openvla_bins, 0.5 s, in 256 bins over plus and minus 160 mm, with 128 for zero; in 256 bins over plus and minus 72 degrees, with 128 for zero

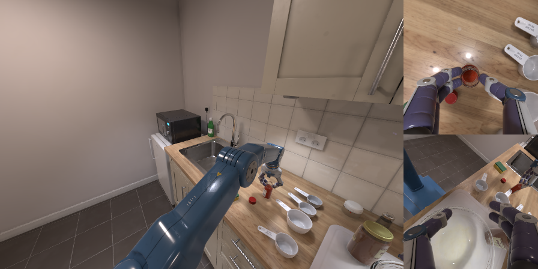R 499 332 297, -60 48 64, 21 -67 71, 68, tips 0 -43 145, 12 42 147, -12 42 147. L 373 271 737, 20 82 54, 77 21 -61, 29, tips 0 23 145, 12 -23 147, -12 -22 147. Camera 635, -2 -92 -38

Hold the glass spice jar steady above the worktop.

128 128 128 128 128 128 139 128 128 128 128 128 128 128 128 128 129 127 128 127 128 128 21 128 120 125 128 134 126 128 134 126
